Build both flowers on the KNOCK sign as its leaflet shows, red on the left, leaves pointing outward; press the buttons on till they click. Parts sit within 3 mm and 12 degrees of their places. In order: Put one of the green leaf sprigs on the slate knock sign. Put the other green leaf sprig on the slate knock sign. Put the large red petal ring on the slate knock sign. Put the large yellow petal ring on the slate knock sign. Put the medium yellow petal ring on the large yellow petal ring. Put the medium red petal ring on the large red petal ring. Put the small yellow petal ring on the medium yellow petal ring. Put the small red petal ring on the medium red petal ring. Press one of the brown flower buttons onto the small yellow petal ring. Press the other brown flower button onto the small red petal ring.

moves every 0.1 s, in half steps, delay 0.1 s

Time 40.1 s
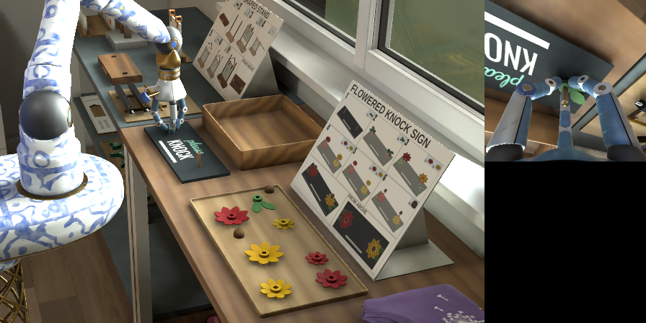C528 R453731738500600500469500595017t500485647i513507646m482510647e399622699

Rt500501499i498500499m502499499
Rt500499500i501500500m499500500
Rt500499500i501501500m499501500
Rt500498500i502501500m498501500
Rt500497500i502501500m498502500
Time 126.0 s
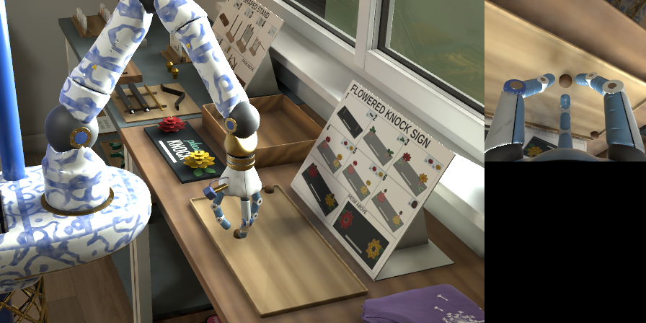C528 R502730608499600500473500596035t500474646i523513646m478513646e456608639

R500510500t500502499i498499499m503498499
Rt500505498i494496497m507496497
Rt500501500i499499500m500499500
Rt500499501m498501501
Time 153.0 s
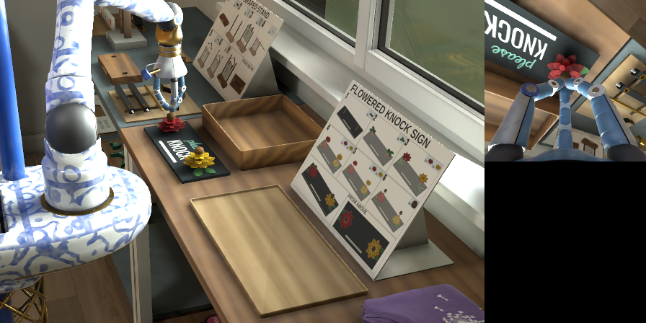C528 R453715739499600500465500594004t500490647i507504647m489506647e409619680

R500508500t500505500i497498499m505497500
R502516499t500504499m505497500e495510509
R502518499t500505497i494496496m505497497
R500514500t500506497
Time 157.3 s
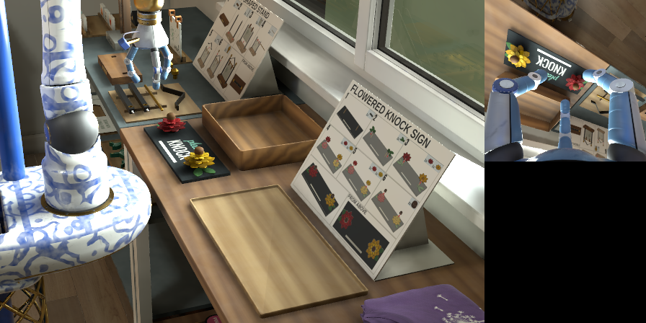C528 R445685712500600499465500594064t500460646i534520647m465520647e408598644

done
